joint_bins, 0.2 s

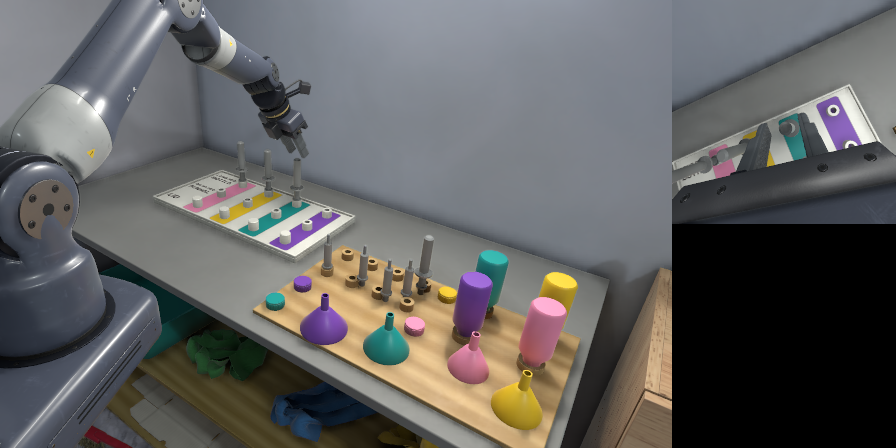R joints 9 62 52 -18 40 -146, 752 -152 932, 43 -27 -86, -53 -85 0, 37. Torso joints 535. Base. Camera -334 -432 1326, 87 14 -47, 18 -98 4

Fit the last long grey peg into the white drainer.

133 119 137 127 129 131 86 128 128 128 128
